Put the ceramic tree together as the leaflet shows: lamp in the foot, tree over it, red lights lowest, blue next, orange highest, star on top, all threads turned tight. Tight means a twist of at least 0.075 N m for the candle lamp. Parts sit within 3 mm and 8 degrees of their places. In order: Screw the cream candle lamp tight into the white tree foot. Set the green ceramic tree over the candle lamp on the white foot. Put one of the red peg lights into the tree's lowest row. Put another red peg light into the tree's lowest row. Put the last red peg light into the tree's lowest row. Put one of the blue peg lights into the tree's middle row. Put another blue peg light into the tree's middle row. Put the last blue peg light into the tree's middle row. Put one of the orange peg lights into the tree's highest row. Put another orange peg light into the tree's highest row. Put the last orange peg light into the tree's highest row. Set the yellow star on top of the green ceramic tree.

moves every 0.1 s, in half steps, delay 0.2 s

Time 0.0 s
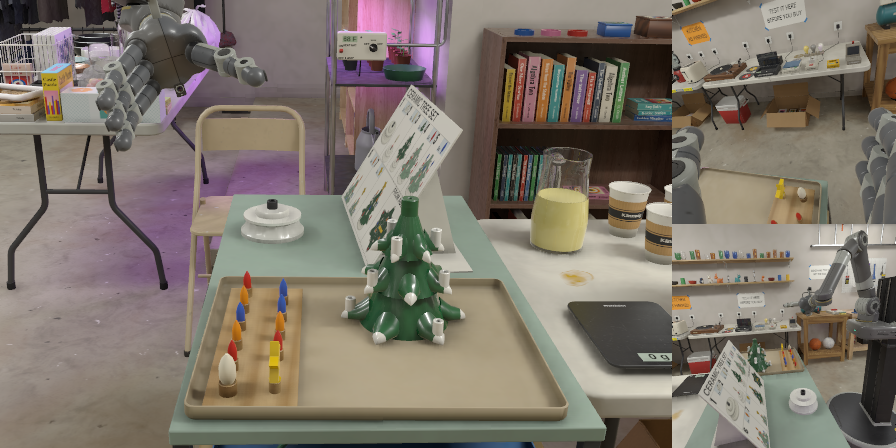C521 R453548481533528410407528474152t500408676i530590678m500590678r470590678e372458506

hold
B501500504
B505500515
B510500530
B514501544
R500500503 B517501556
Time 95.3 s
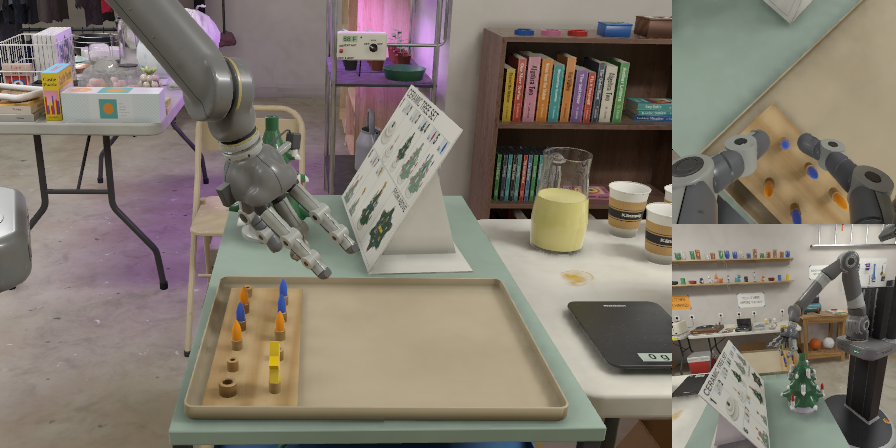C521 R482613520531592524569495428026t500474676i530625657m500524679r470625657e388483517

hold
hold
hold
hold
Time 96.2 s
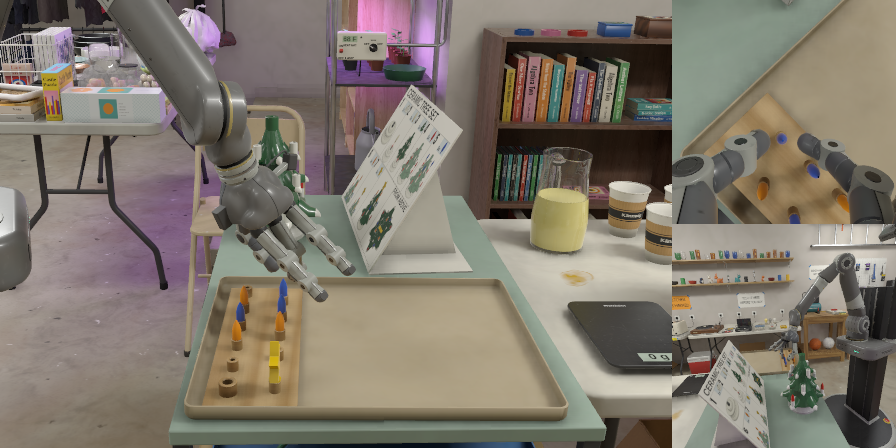C521 R481621517531592524569495428026t500474676i530625657m500524679r470625657e394486517

R500524500
R500514500
hold
hold
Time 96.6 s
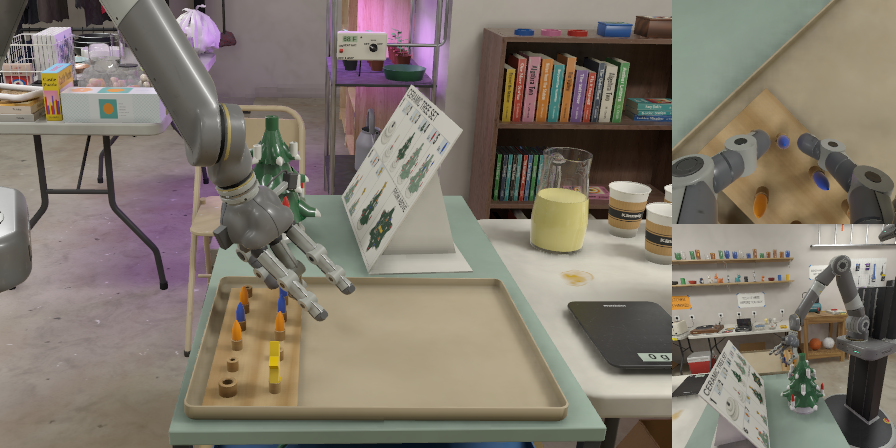C521 R481629517531592524569496428026t500474676i530625657m500524679r470625657e400488517

hold
Rt500505500m500494500
hold
Rt500505500m500494500
Rt500505500m500494499
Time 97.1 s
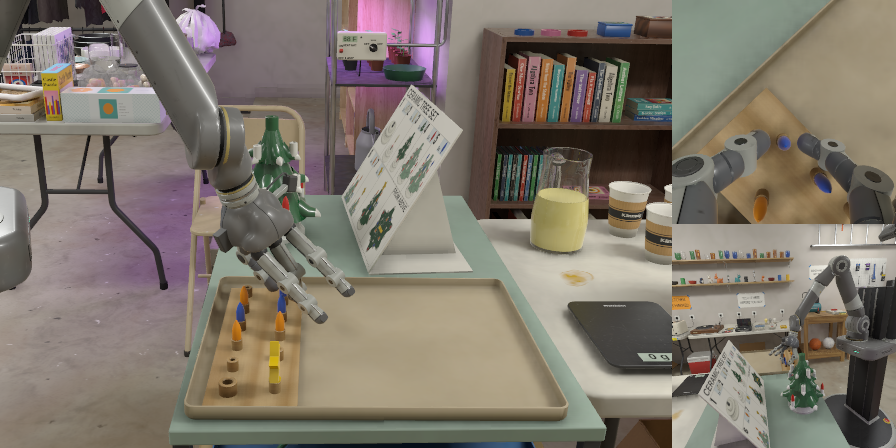C521 R481629517531592524569495428025t500475676i530625657m500523679r470625657e401488517

Rt500505500m500494499
Rt500505500m500494500
Rt500505500m500499500
Rt500502499i500499501m500496498
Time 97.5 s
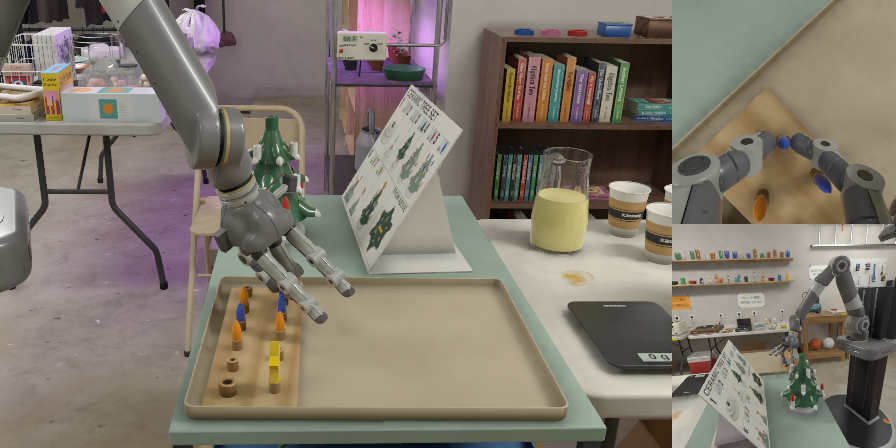C521 R481629517531592524569495428012t500481676i530625657m500516678r470625657e401488517

Rt500504498i500495505m500491496r500497503
Rt500506497i500493506m500487494r500492507
R500490500i500493506m500488495r500491508
R500472500t500508497i500492506m500488495r500491507
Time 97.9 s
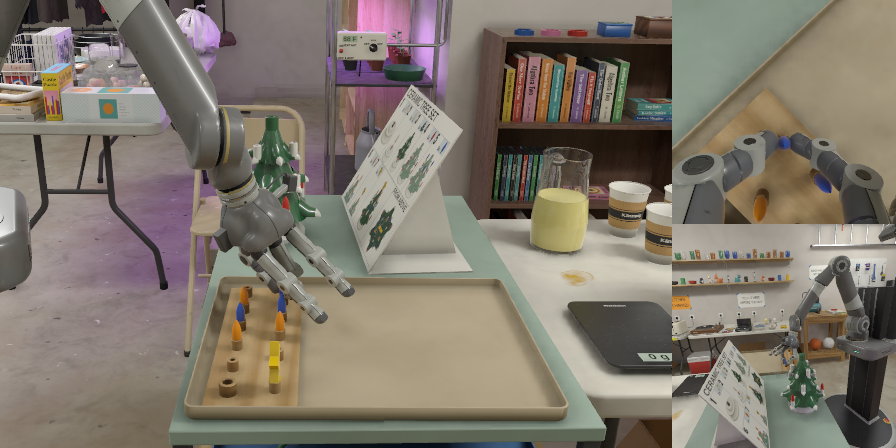C521 R481629517531592524569495428009t500482676i530624657m500515678r470625657e401488517

R496458509i500492506r500491507
R490452528500504500500i500492506r500492505
R484452550500508500500t500507497i500492505r500492505
R477456572500510500500i500492505r500495503
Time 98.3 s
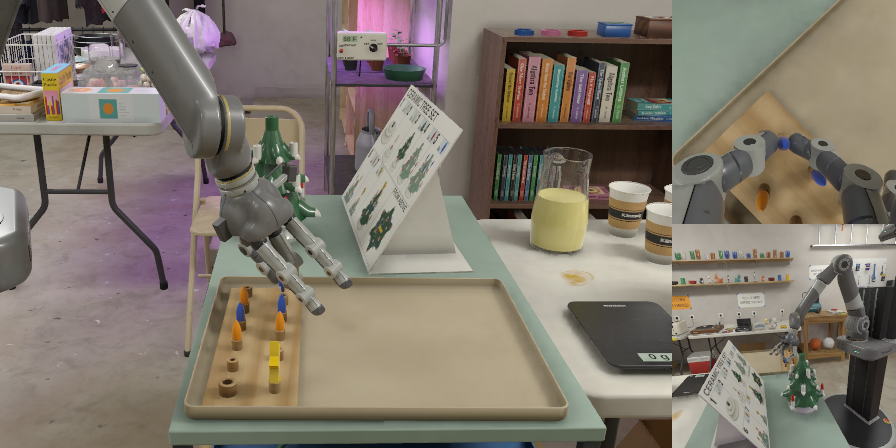C521 R481624517532592524569495428008t500483676i530615665m500514678r470614666e396486517

R472462585500512500500i500493504r500493504
R472468585500512500500i500492504r500493504
R471472583500512500500
R474474582500512500500i500494503r500496502
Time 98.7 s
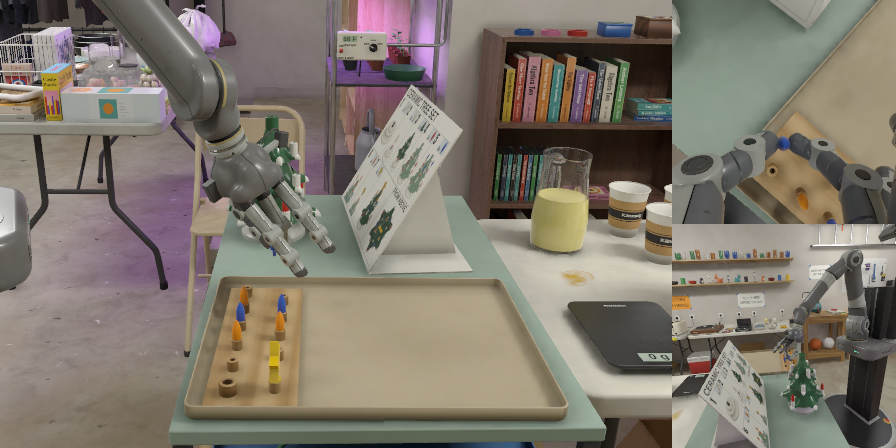C521 R476614532534592522563495423008t500483675i530605671m500514678r470606671e382482517

R473474581500512500500i500494503r500497501
R474474579502512501500
R474474579502512501500r500497501
R473472584499512502500r500496501
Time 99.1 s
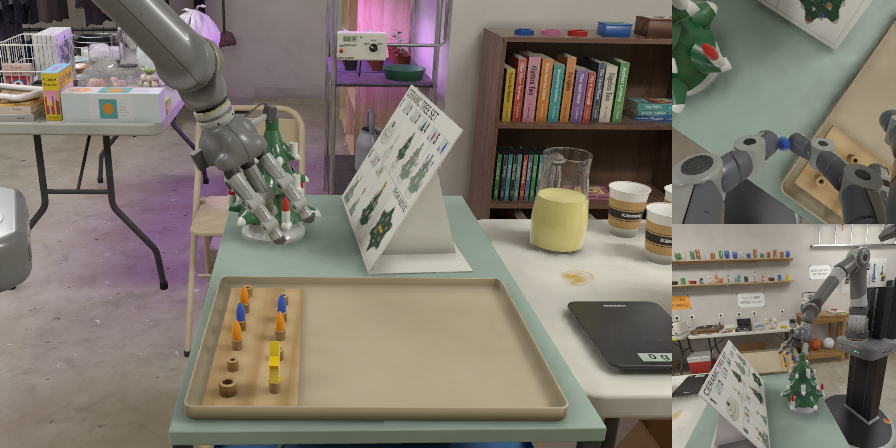C521 R470609548536591519557495418008t500483675i530599674m500514678r470600674e373480517

R471470590499514502500
R469470593500514500500
R467470592500514500500
R471472587502514501500
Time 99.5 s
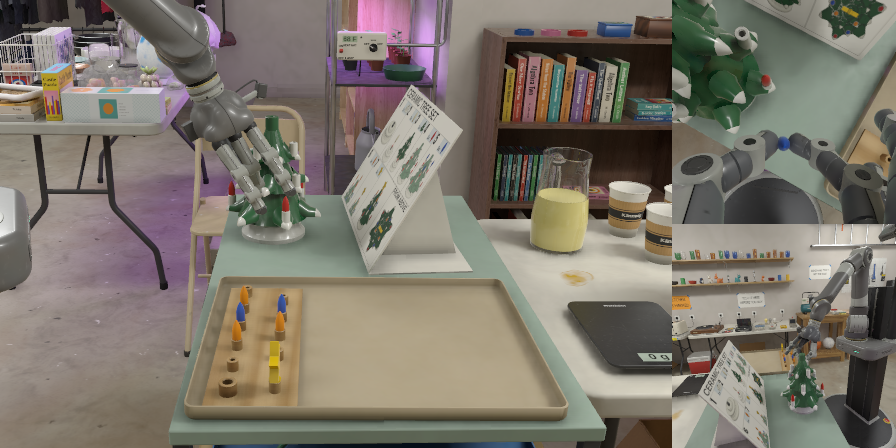C521 R463602569537592515548495412008t500483675i530595676m500514678r470595676e369479518

R478480577502512501500e491506538
R484488562500508500500
R489498546500504500500
R499504526
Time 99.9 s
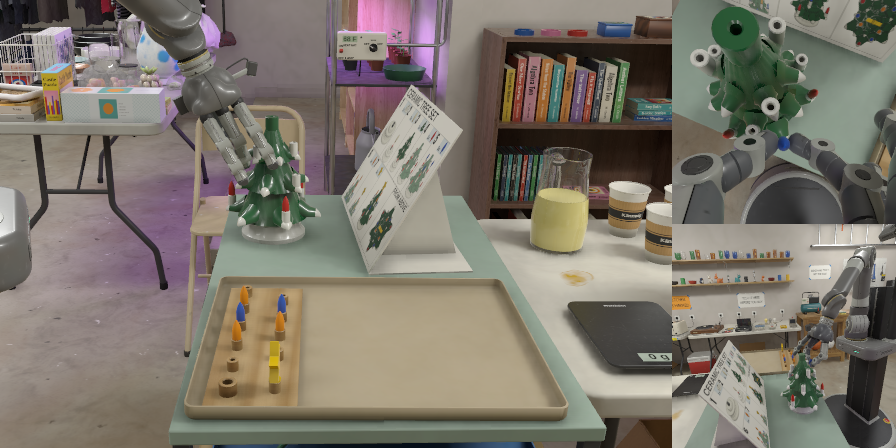C521 R457596588538592511538495408008t500483675i530595676m500514678r470594676e368480524

R502504511500502500500
R500500503
hold
hold
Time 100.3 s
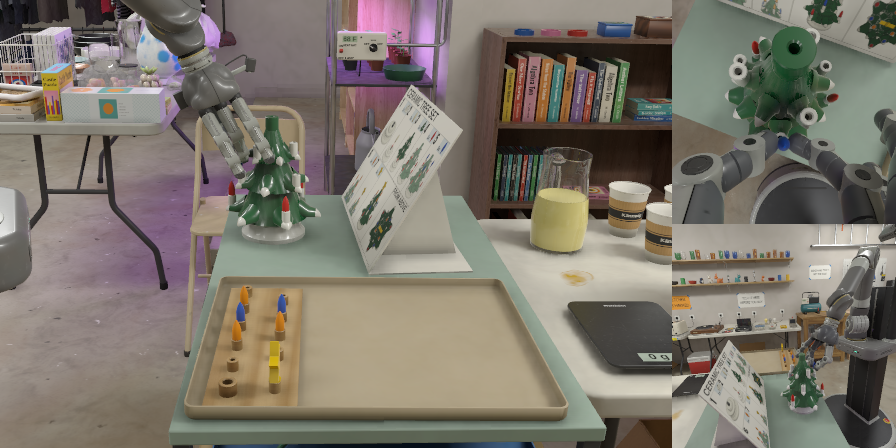C521 R456596595538592510536495407008t500483675i530595676m500514678r470594676e367482530

R500506500
R500512500
R502514501
R502512501
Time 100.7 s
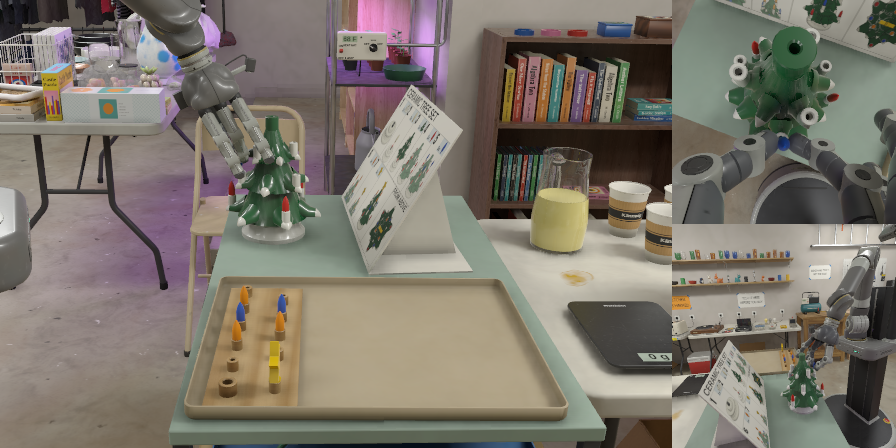C521 R456596595539592510536495407008t500483675i530595676m500514678r470594676e367482530

R500512500
R500512497
R501512498
R500512500
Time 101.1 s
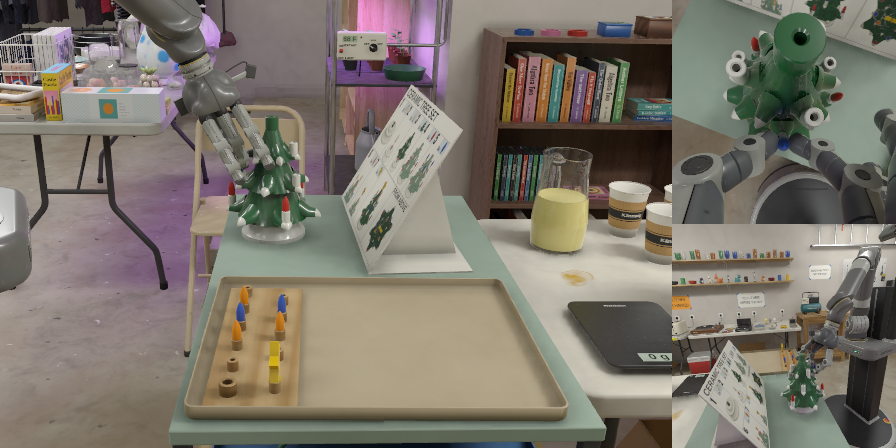C521 R456599595538592510536495407008t500483675i530595676m500514678r470594676e368482533

hold
hold
hold
Rt500504499m500494498
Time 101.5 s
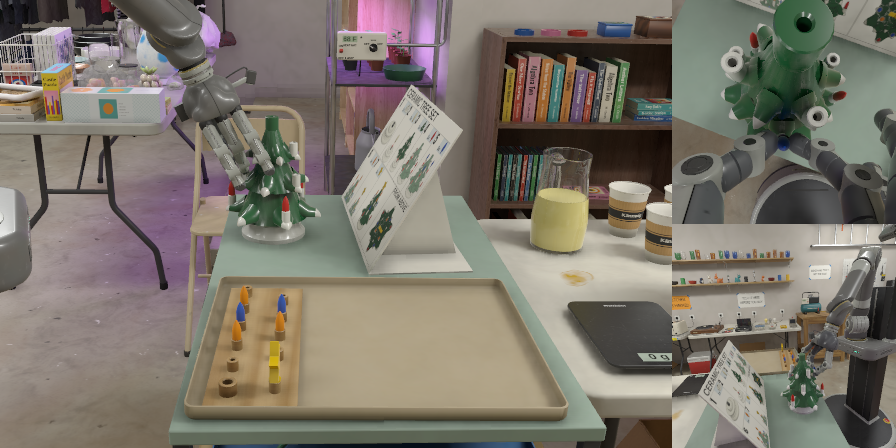C521 R456602595539592510536495407008t500483675i530595676m500514678r470594676e368483534

R500498500t500501500m500499500
Rt500498500m500501500
Rt500497500m500503500
Rt500496499m500504499
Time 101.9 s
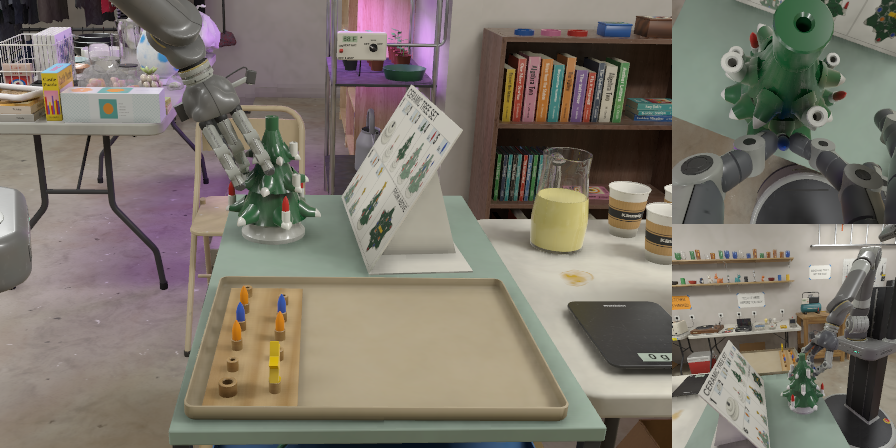C521 R456602595539592510536495407009t500482676i530595676m500514678r470594676e368483534

R498496499t500493500i500508496m500508500r500509496
R492482494t500495500i500517491r500519490
R484466489500498500500i500521488r500518490
R480458476500492503500t500498500i500519487r500516490
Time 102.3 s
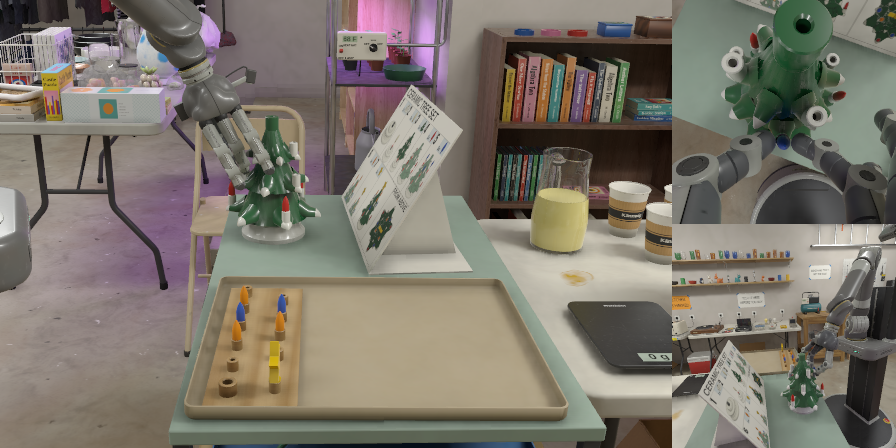C521 R456601595539592510536495407015t500479675i530595676m500517678r470594676e368483533

R482460463498484506500r500513490
R493478447497476508500r500511492
R503498436494468508500i500505496r500508494
R508510433493464510500
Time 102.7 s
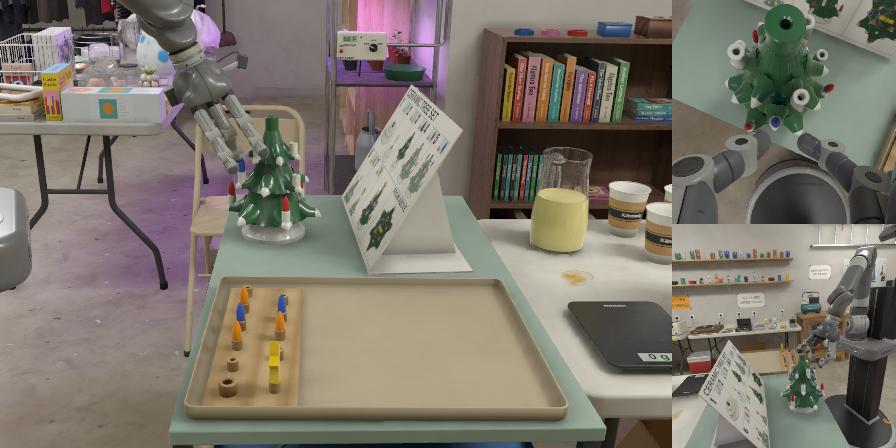C521 R452593590536592512542495409025t500475676i530617664m500524678r470617663e366480521

R512514435492464511500r500501499
R513516436492466511500i500505496
R513516436491466509500i500504496
R513516436490464508500i500503497r500502498
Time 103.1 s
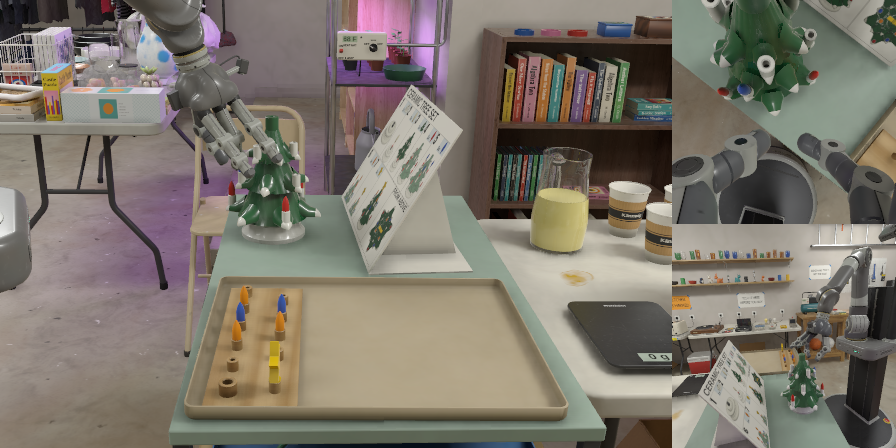C521 R453594575526595516564495424026t500474676i530621660m500524678r470624658e367479513

R512516438490464508500i500503497
R513518436490464508500i500504496
R513518436488464506500r500503497
R513516436487464505500
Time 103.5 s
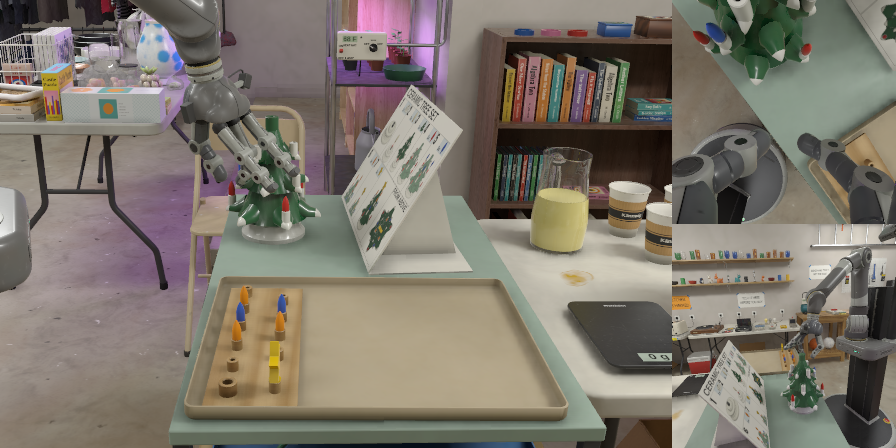C521 R456598561516598515583495444026t500474676i530621660m500524678r470623659e369479514

R512516438488464504500i500503497
R510518436488464504500
R510518436488464504500e517506524
R512518438487464501500i500503497
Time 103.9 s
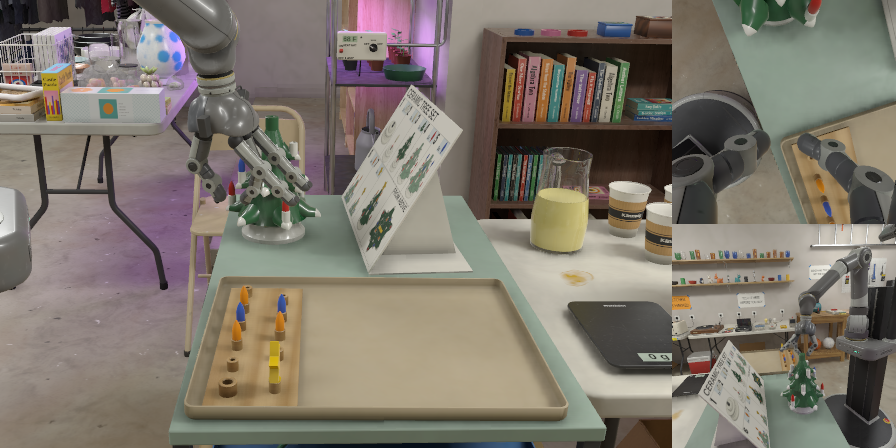C521 R459602547508599510595495470026t500474676i530621660m500524678r470622659e372480518

R511516439487466501500
R510518436487466501500
R512518438487464498500i500503497
R509518438487464498500
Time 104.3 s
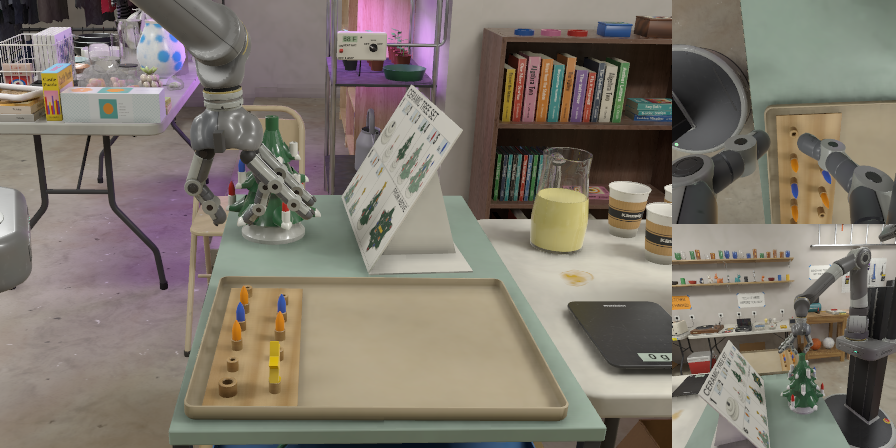C521 R461606533505600503600495498026t500474676i530620661m500524678r470622659e376481522

R508516437487464498500i500503497
R510516436488466496500i500503497
R509518438489466495500i500506494
R509518438487466494500
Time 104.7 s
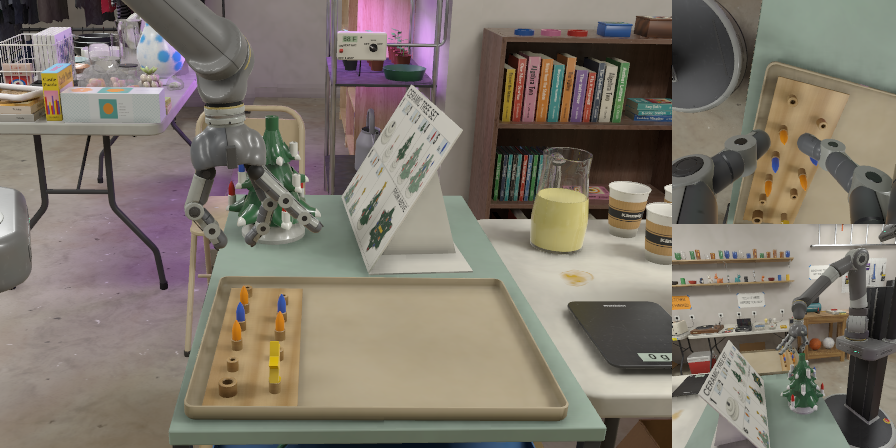C521 R463610518507600495596495526026t500474676i530618662m500524678r470622659e379482522

R508518440487466494500
R508518447490470493500
R505520455492476494500
R504518466493482495500
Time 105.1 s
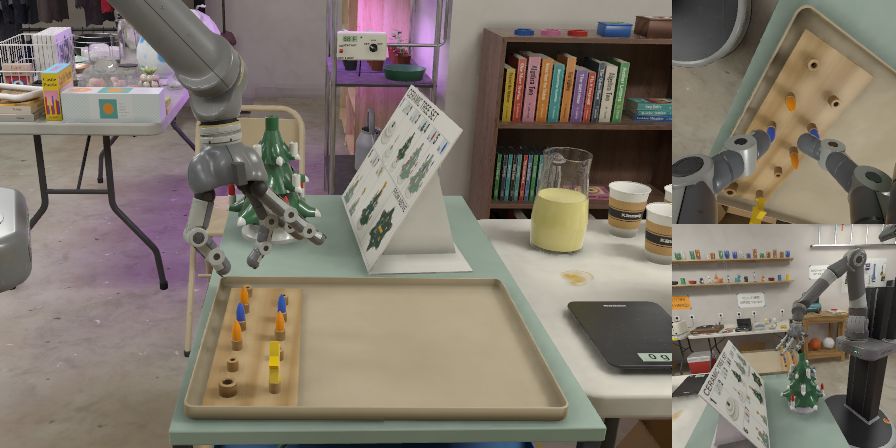C521 R466614504513599489586495551026t500474676i530619662m500524678r470622659e382482521

R503518478497488498500
R501512488498494499500
R501504496498498499500
hold
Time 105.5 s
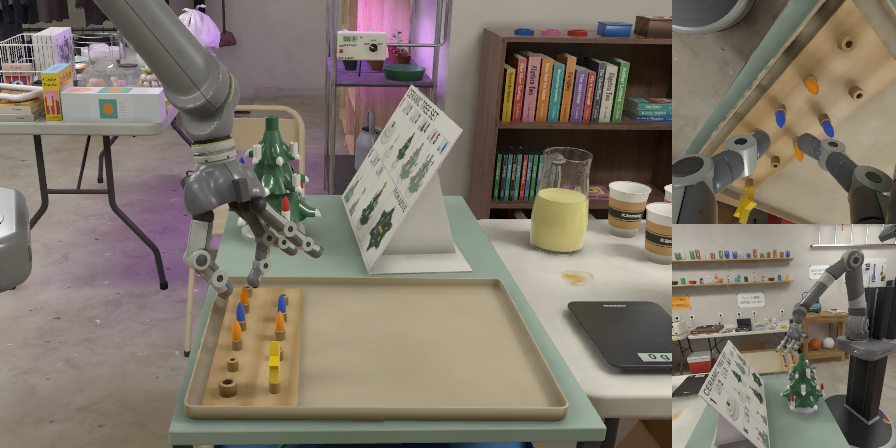C521 R467618497517598487577495564026t500474676i530619662m500524678r470622659e384483520

R500498500
R500500500
R500512500
R499526502
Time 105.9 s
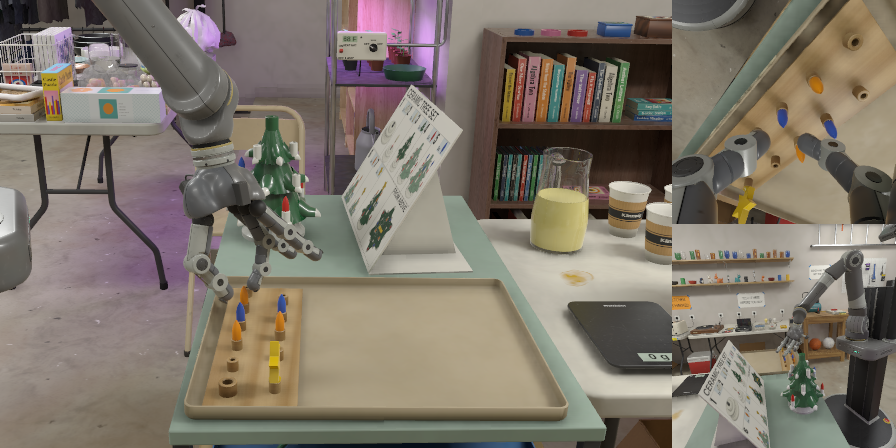C521 R467618496518598487576495565026t500474676i530619662m500524678r470622659e385483520

R499534502
R499538502
R500532500
R500524500
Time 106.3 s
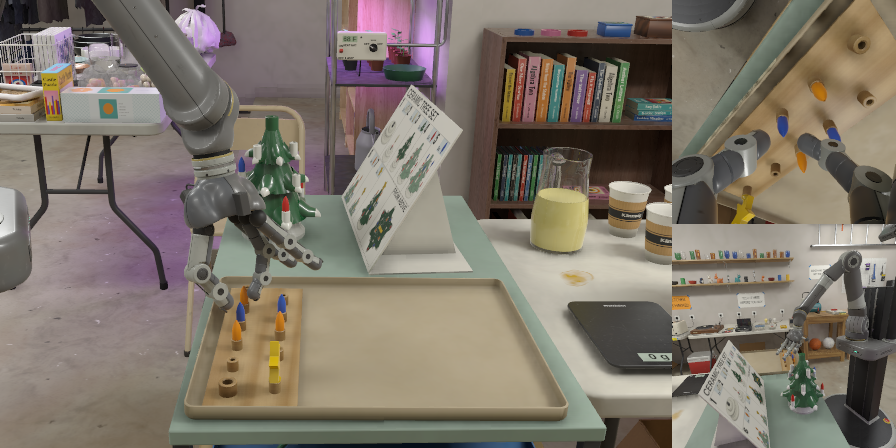C521 R467623496518598487576495564026t500474676i530619662m500524678r470622659e388484522

R498514499
hold
hold
hold
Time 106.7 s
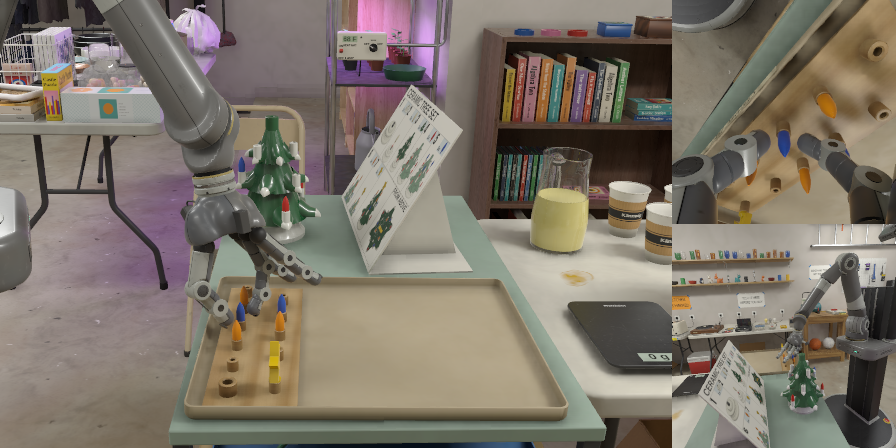C521 R467629496518598487576495565026t500474676i530619662m500524678r470622659e393486523

hold
Rt500504500m500496500r500502498
Rm500495500
Rt500504500m500495500
Rt500504500m500495500r500503497
Rt500504500m500495500
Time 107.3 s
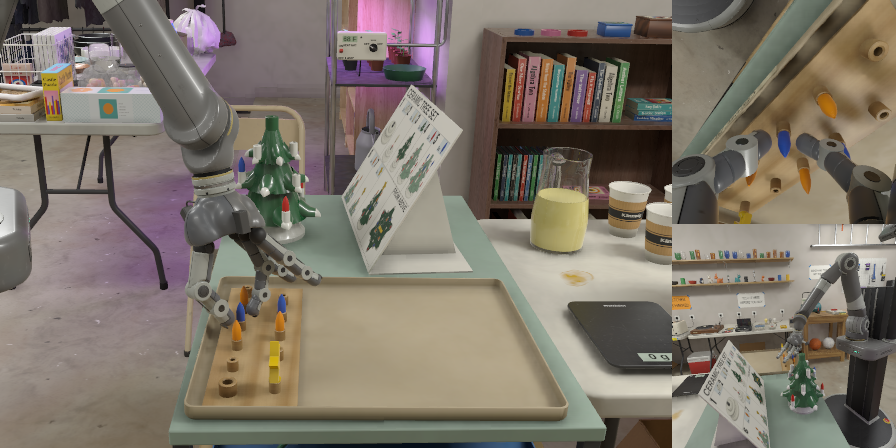C521 R467629496518598487576495565021t500476676i530619662m500521678r470622660e393486523

Rt500504500m500495500
Rt500504500m500495500
Rt500504500m500498500
Rt500501499i500505495m500496498
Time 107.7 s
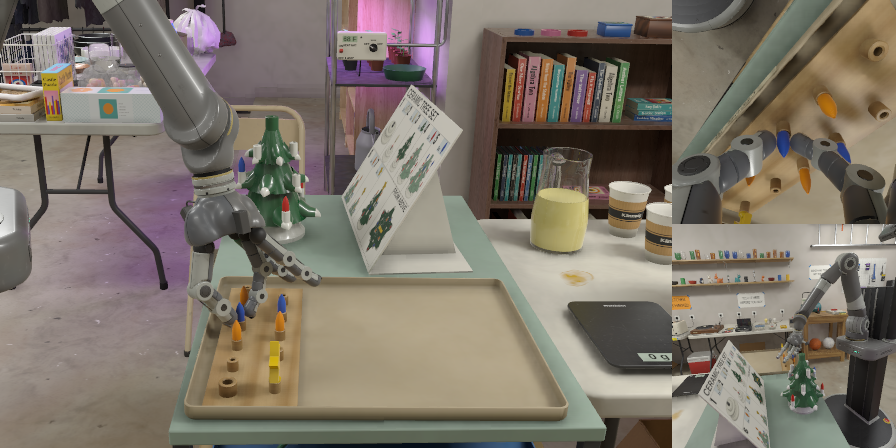C521 R467629496518598487576495565012t500481676i530619662m500516678r470621660e393486523

Rt500504498i500503497m500492496r500501499
Rt500506497i500498501m500487494r500496503
Ri500495504r500493506
R500496500t500507498i500495504m500489496r500493506
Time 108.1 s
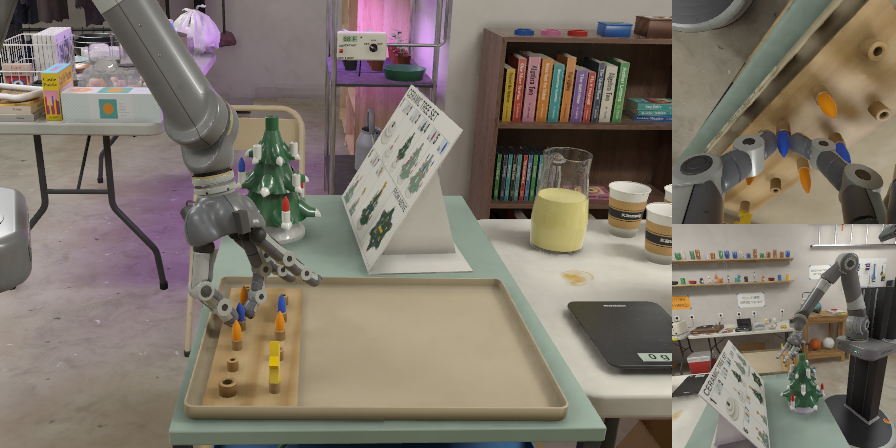C521 R467629496518598487576495565009t500482676i530618662m500514678r470620661e393486523

R500482500i500496503r500495504
R501466506r500495503
R504454522500504500500i500498502
R507452542500508500500e465490512
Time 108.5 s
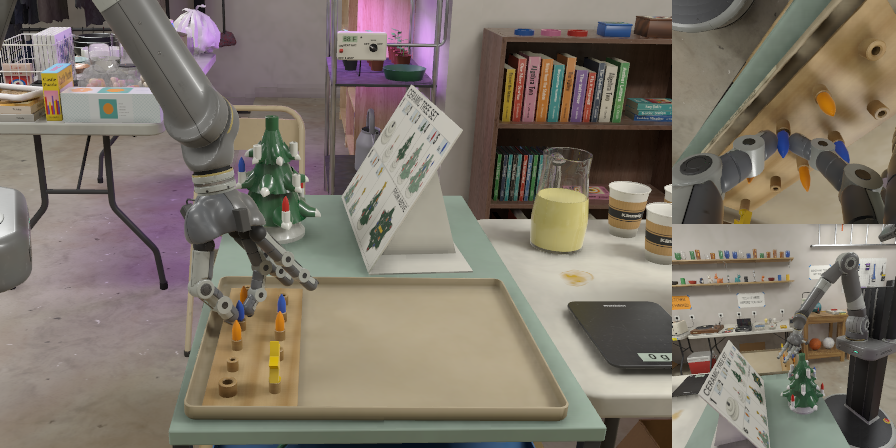C521 R467627496518598487576495564008t500482675i530611668m500514678r470612668e392486523

R511458568500512500500i500498501r500495503
R515462586499516502500r500493504
R518464596499518502500
R522464598500520500500
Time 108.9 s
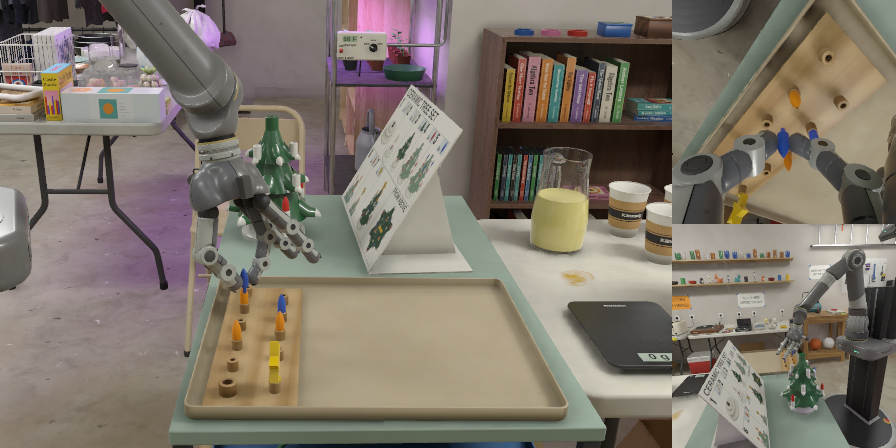C521 R468617506518597486580494560008t500482675i530607671m500514678r470608670e384483524

R524464598500522500500r500496502
R525464596499522502500
R531462595500524500500
R533462592502524501500r500497501
